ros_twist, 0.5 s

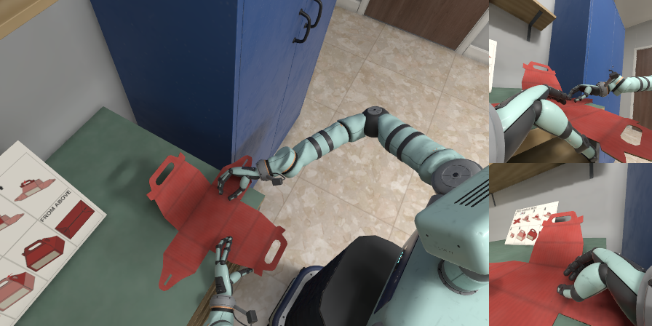R 561 10 15, 5 82 -57, 97 10 23, 18, tips 13 24 104, 18 54 105, 3 55 105. L 427 131 10, -1 -91 -41, -86 22 -46, 81, tips 13 12 102, 17 -90 104, 4 -91 105. Base. Camera 328 330 901, 25 -43 -87, -81 -58 6

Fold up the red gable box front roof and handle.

right_twist: {linear: {x: 0.000, y: 0.000, z: 0.000}, angular: {x: 0.00, y: 0.00, z: 0.00}}
right_gripper: {position: 0.023}
right_thumb: {thumb_x: -0.002, thumb_y: 0.000, thumb_z: 0.001}
right_index: {index_x: 0.000, index_y: 0.000, index_z: 0.000}
right_middle: {middle_x: 0.000, middle_y: 0.000, middle_z: 0.000}
left_twist: {linear: {x: 0.021, y: -0.016, z: 0.107}, angular: {x: 0.02, y: 0.05, z: 0.26}}
left_gripper: {position: 0.081}
left_thumb: {thumb_x: 0.000, thumb_y: 0.000, thumb_z: 0.000}
left_index: {index_x: 0.000, index_y: 0.000, index_z: 0.000}
left_middle: {middle_x: 0.000, middle_y: 0.000, middle_z: 0.000}
cmd_vel: {linear: {x: 0.000, y: 0.000}, angular: {z: 0.000}}
